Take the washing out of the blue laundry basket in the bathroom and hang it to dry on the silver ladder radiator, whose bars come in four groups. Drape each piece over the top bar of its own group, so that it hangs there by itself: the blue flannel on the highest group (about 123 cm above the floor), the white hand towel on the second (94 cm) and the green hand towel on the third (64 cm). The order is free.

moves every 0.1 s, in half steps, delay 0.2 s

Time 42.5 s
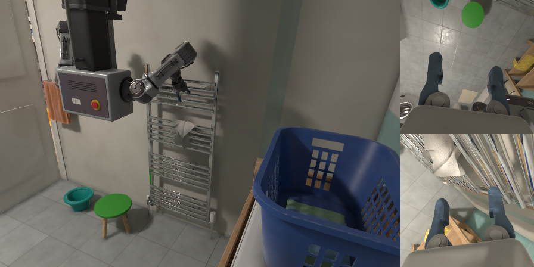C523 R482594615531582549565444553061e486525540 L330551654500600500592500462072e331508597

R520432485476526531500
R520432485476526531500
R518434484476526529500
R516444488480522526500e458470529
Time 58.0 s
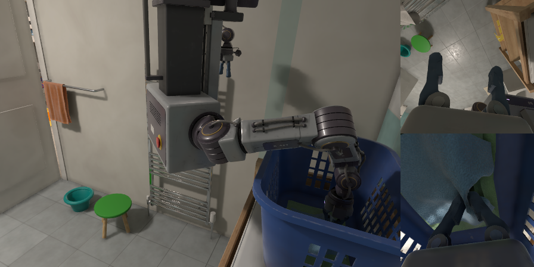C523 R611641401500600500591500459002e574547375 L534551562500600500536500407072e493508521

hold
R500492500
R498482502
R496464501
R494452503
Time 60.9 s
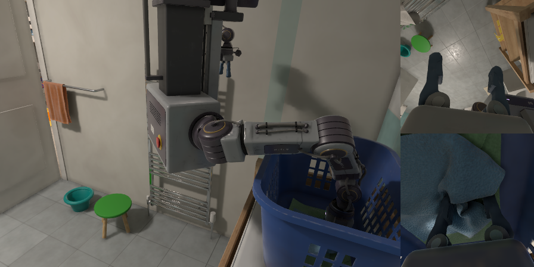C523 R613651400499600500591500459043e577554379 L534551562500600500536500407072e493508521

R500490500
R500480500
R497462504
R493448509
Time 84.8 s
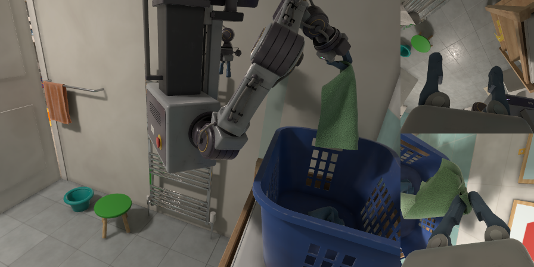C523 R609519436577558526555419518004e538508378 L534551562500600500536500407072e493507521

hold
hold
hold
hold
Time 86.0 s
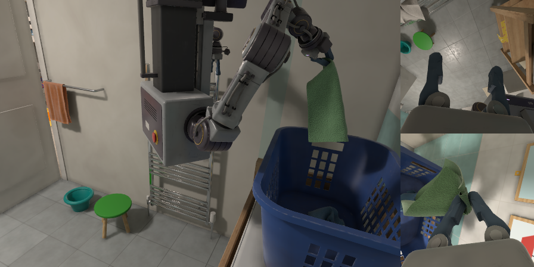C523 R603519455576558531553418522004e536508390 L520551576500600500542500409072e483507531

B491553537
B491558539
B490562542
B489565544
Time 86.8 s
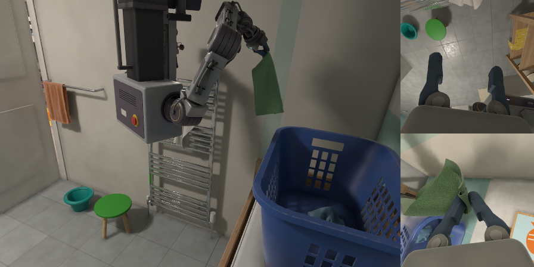C523 R568519523566558548547418534004e519508443 L458551621500600500562500422072e435507568

B487573550
B487573550
B488572549
B488570547
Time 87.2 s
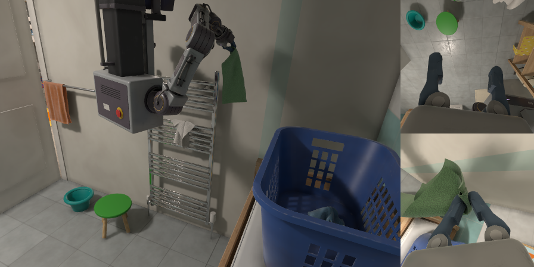C523 R537519561558558557541418540004e501508474 L415551642500600500573500432072e400507586

B488567546
B489565544
B490562542
B490559540
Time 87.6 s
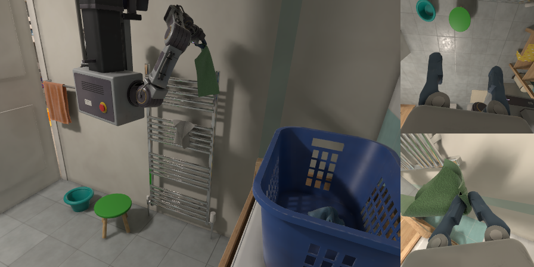C523 R504519593550558565535418546004e480508502 L371551656500600500582500443072e364507598

B491554537
B492549534
B493544530
B494539527
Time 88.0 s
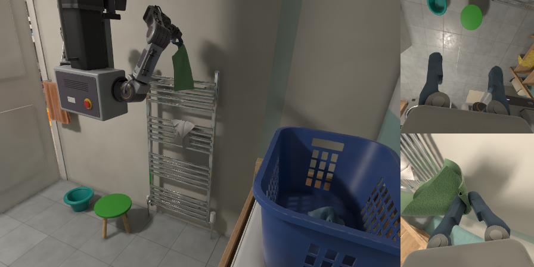C523 R473519615542558570529418549004e459508523 L333551662500600500588500453072e332507604

B495533523
B496527518
B497521514
B498514509
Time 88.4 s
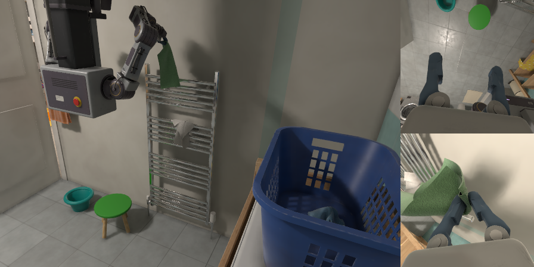C523 R451519628536558573526418552004e443508535 L309551664500600500592500460072e311507606

B499507505
hold
hold
hold
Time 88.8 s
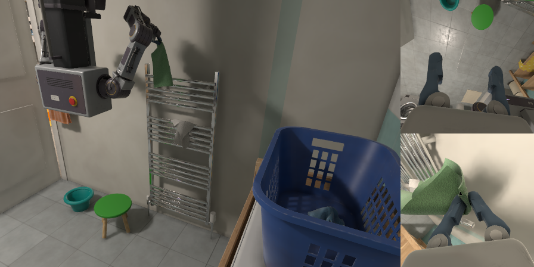C523 R444519631535557574524418552004e437508540 L301551664500600500593500462072e302507606

hold
hold
hold
R500504500 L500504500
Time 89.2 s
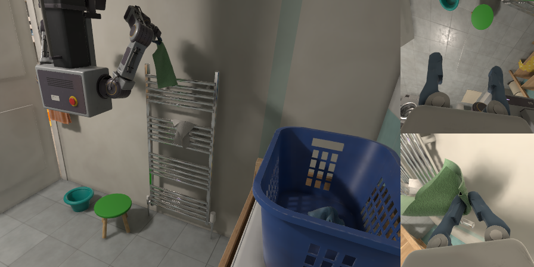C523 R445519631535557574524418552004e437508540 L301551664500600500592500462072e302507606

R500510500e500510500 L500510500e500510500
R500518500e500520500 L500520500e498520500
R500528500e498532500 L500528500e496532499
R500538500e498540500 L500538500e498540500
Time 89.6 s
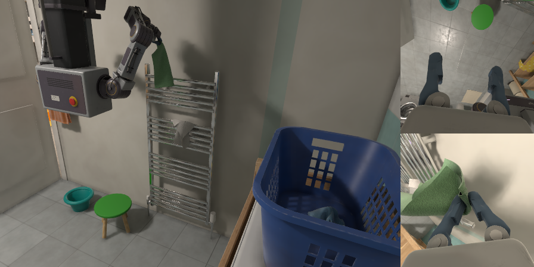C523 R445520631535557574524418552004e438508540 L301552664500600500592500462072e303508606

R500548500e500546500 L500548500e502546500
R500556500e504552499 L500556500e510550501
R500562500e506554499 L500562500e516552502
R500560500e504554499 L500560500e512552502
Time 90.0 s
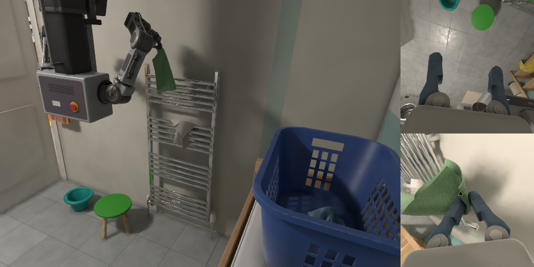C523 R444527631535557574524418552004e438515540 L301559664500600500592500462072e303514606

R500554500e502552500 L500556500e504552501
R500550500e500550500 L500550500e498552500
R500550500e500550500 L500550500e500550500
R500552500e500550500 L500550500e502550500
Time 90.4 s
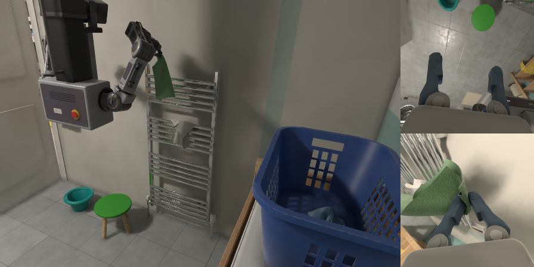C523 R444538631535557574524418552004e438524539 L301570664500600500593500462072e305523606

R500550500e500550500 L500550500e500550500
R500550500e500550500 L500550498e502550500
R500548500e500550500 L500550500e500550500
R500548500e498550500 L500548500e498550500
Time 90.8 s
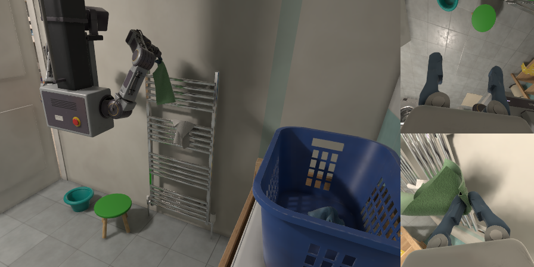C523 R444546631535557574524418552004e438533539 L301578664500600500593500462072e305532606

R500550500e500550500 L500550500e500550500
R500550500e500550500 L500550500e500550500
R500550500e500550500 L500550500e500550500
R500548500e498550500 L500548500e496550499
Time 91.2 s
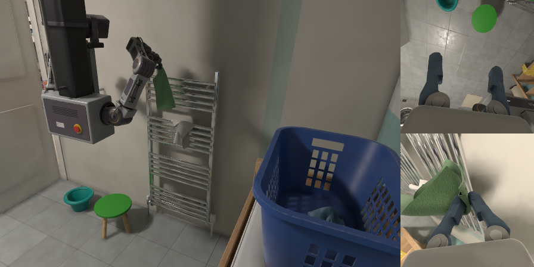C523 R444555631535557574524418552004e438542539 L301588664500600500592500462072e305541606

R500550500e498550500 L500550500e498550500
R500548500e498550500 L500548500e498550500
R500550500e500550500 L500550500e502550500
R500548500e500550500 L500548500e498550500
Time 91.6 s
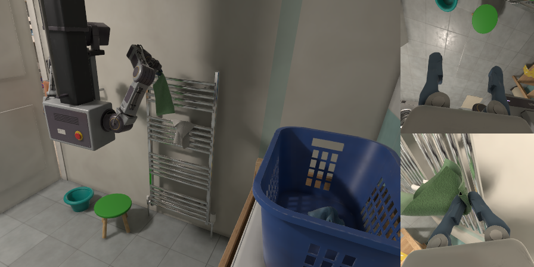C523 R444564631535557574524418552004e438551539 L301597664500600500592500462072e305550606

R500550500e500550500 L500550500e498550500
R500552500e500552500 L500552500e502550500
R500550500e500550500 L500552500e502550500
R500548500e500550500 L500550500e498550500
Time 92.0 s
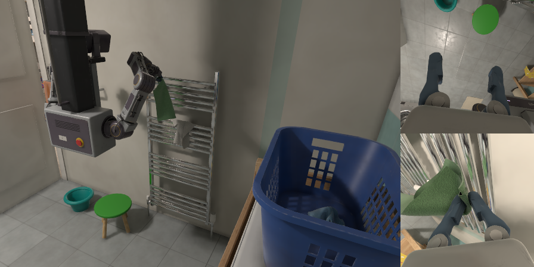C523 R444573631535557574524418552004e438559539 L301605664500600500592500462072e304559606

R500550500e500550500 L500550500e500550500
R500550500e500550500 L500548500e498550500
R500550500e500550500 L500550500e500550500
R500550500e500550500 L500550500e500550500
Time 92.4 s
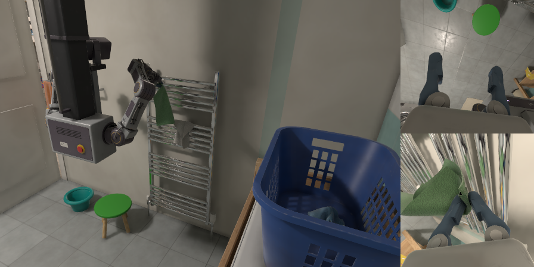C523 R444582631535557574524418552004e438568539 L301614664500600500592500462072e305568606

R500546500e498550500 L500548500e496550499
R500540500e494548501 L500540500e486550496
R500530500e494540501 L500530500e482542496
R500522500e496528501 L500520500e488528498
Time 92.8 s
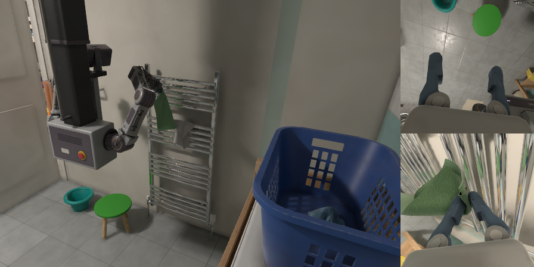C523 R444591631534557574524418552004e438577539 L301623664500600500592500462072e305577606

hold
R500504500
L500502500
hold
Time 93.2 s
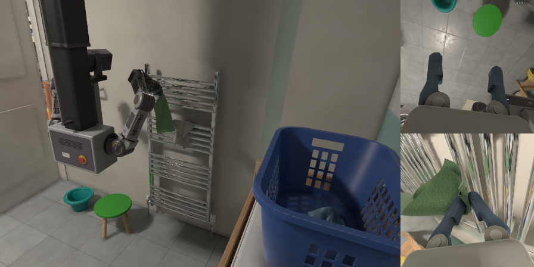C523 R445594631535557574524418552004e437583540 L301626664500600500592500462072e302583606

hold
hold
hold
R500512500
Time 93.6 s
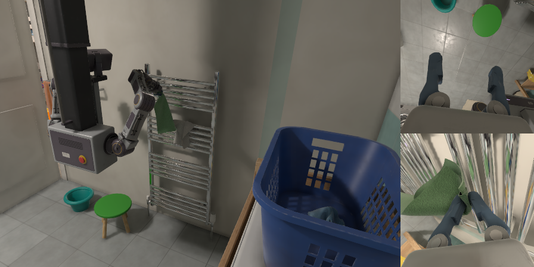C523 R444594631535557574524418552004e437583540 L301626664500600500592500462072e302583606

R498528500
R496556497502500498500
R496582497
R494606497504500499500e558538502
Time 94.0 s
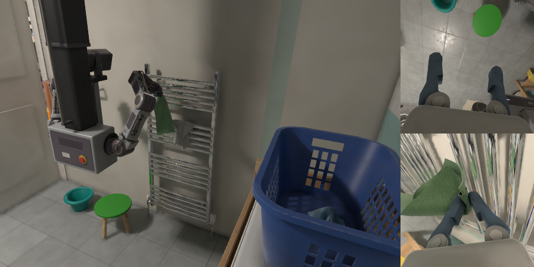C523 R444597631535557574524418552004e438583539 L301626664500600500592500462072e302583606

R494620497e559542508
R494626497504498499500e553542513
R494628497
R492628497502498498500
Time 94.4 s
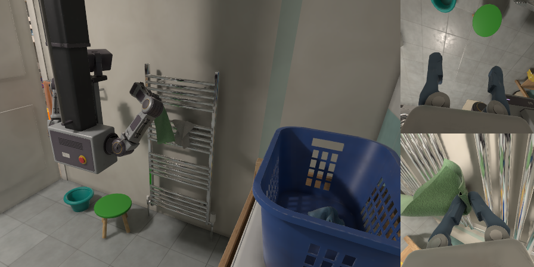C523 R443615631535555576523417550004e447589539 L301626664500600500592500462072e302583606

R493628495502500498500
R493628495504500501500
R495628495504498501500
R494628497504498499500
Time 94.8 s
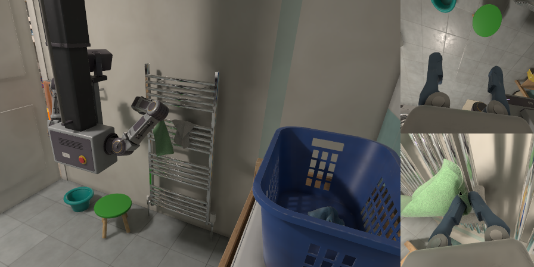C523 R442638630536553577522415548004e453594543 L301626664500600500592500462072e302583606

R496628499504498497500e510538576
R497628506506500497500e506548590
R501626510511500495500
R504624517515500494500
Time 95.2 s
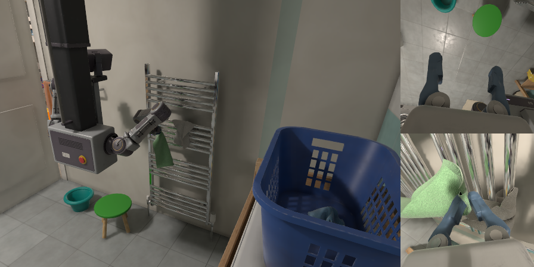C523 R442661630536550579521414546004e455599553 L301626664500600500592500462072e302583606

R505622521517498492500
R509616523519498492500
R513602522519500491500
R514572518515502492500
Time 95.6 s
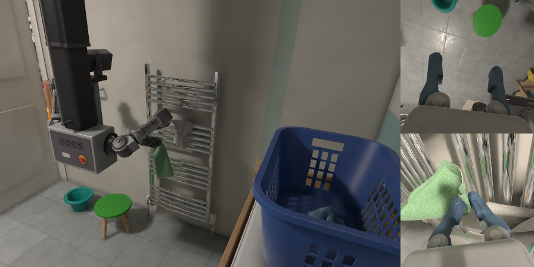C523 R442683634537542583518409538004e456611569 L301626664500600500592500462072e302583606

R508546513511500493500
R503524508
R501510504
hold
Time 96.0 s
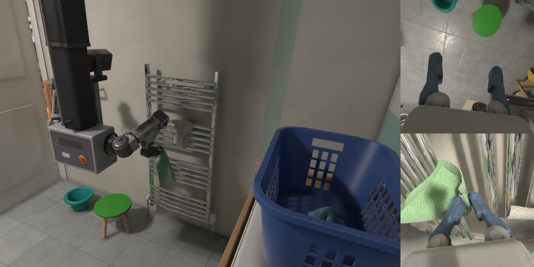C523 R444696636539533586514406530004e450618581 L301626664500600500592500462072e302583606

hold
hold
hold
hold
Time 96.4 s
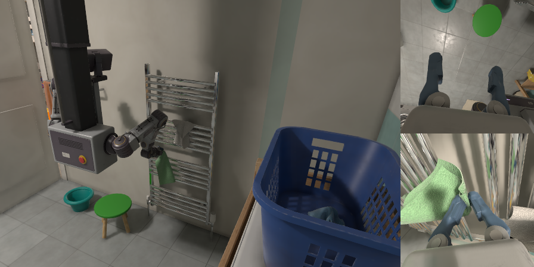C523 R444697637539532586513405530004e447619583 L301626664500600500592500462072e302583606

hold
R498500502
hold
hold
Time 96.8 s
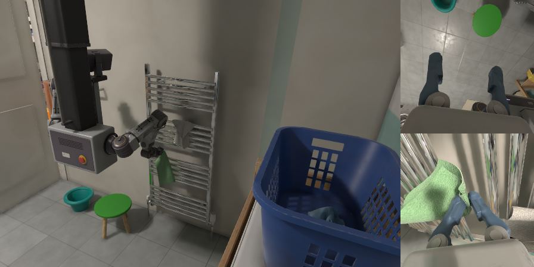C523 R444697637539533586513405530004e447619583 L301626664500600500592500462072e302583606

hold
hold
R507504511506500497500
R513508526513500494500
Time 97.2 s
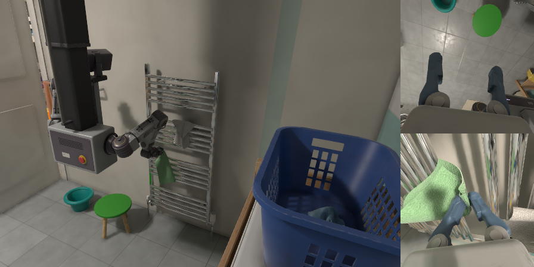C523 R444697637539533586513405530004e448619583 L301626664500600500592500462072e302583606

R524516550524500489500
R531520569532500486500
R536522579539500483500
R535518583541500481500
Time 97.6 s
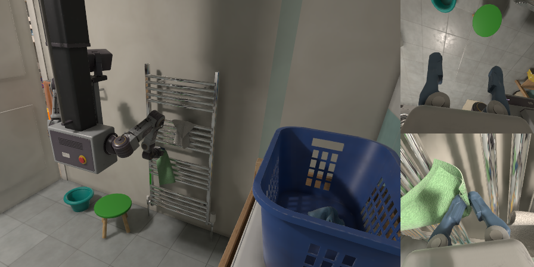C523 R447699643540523589509403521004e443621587 L301626664500600500592500462072e302583606

R534508577543500482500
R531498571543500480500
R528488564543500480500
R526480558543500482500
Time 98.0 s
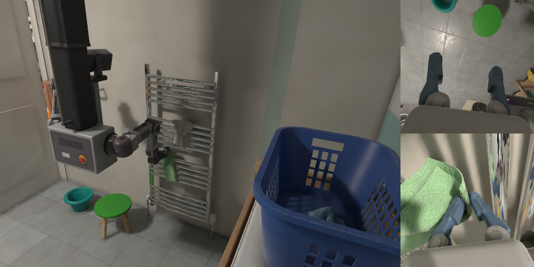C523 R453701657541496591498400496003e435635595 L301626664500600500592500462072e302583606

R527476556543500482500
R524478550539500483500
R516492534528500488500
R508508517
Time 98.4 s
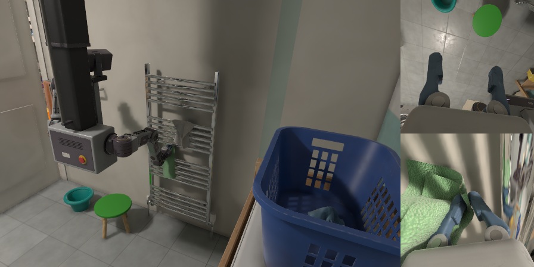C523 R458698668539467586487405470003e432651596 L301626664500600500592500462072e302583606

R503512504504500497500
hold
hold
hold
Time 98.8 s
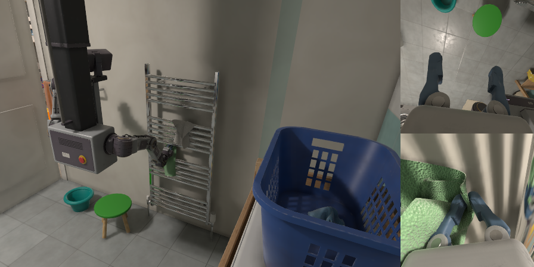C523 R459698671537458583483409462003e429662594 L301626664500600500592500462072e302583606

hold
hold
hold
hold
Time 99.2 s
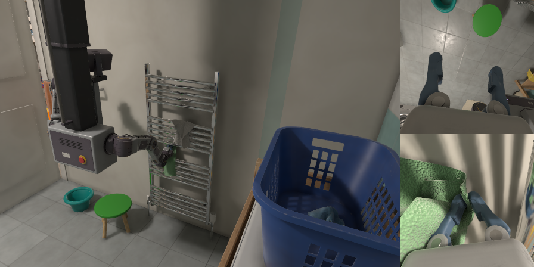C523 R459698671537458583483409462003e429662594 L301626664500600500592500462072e302583606

hold
R500500500504500499500
R500498500506500497500
R500500500506500497500
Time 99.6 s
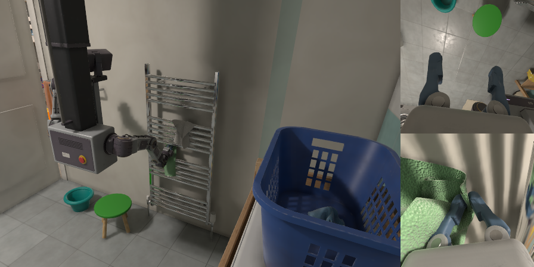C523 R459698671537458583483409462003e429662594 L301626664500600500592500462072e302583606

hold
hold
hold
hold
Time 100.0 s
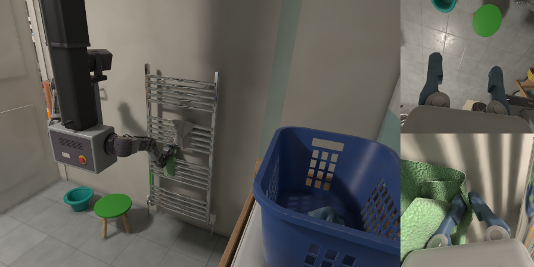C523 R459698671537456582482410459003e429664593 L301626663500600500592500462072e302583606

R498500498502500498523
hold
hold
hold
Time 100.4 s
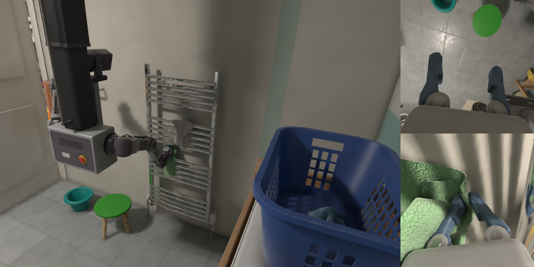C523 R459698671537456582482410460005e429664593 L301626664500600500592500462072e302583606

hold
R500502500
R500506500498500500500
R498512498494500503500
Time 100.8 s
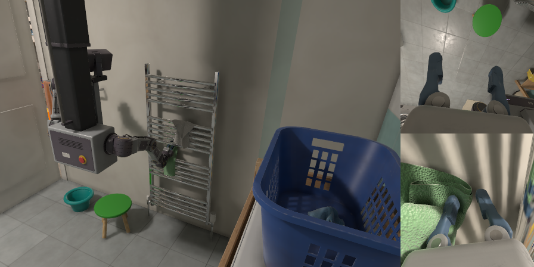C523 R459698671537455582482411459026e429664593 L301626664500600500592500462072e302583606

R499518496489500505500
R497520494487500506500
R497518494489500505527
hold
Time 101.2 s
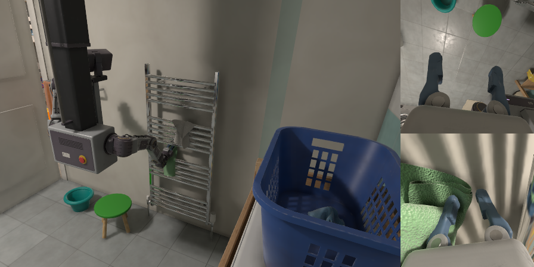C523 R459699671537459583483409463027e429662594 L301626664500600500592500462072e302583606

hold
R500504498
hold
hold
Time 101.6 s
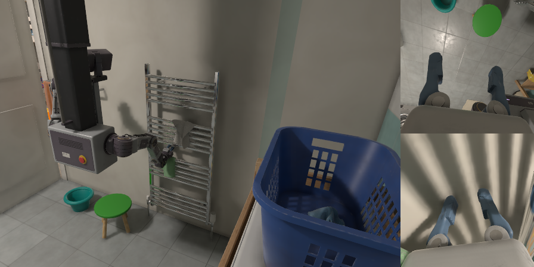C523 R459701671538465585486406468036e430660595 L301626664500600500592500462072e302583606

hold
R498504498
hold
hold
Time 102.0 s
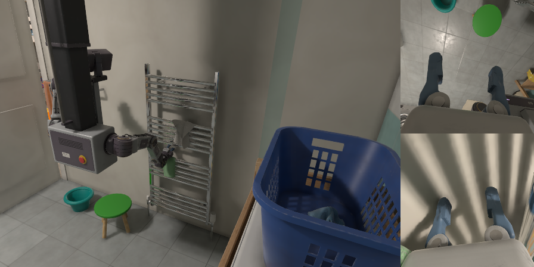C523 R459701670538465585486406468054e430660595 L301626664500600500592500462072e302583606

hold
hold
hold
hold
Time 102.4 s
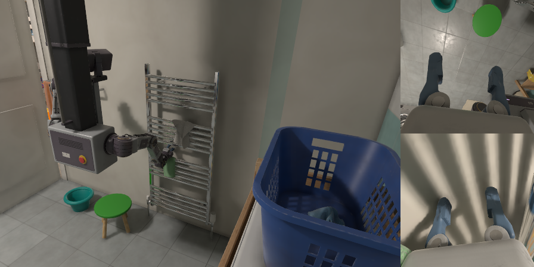C523 R459701670538465585486406468054e430660595 L301626664500600500592500462072e302583606

hold
hold
hold
hold
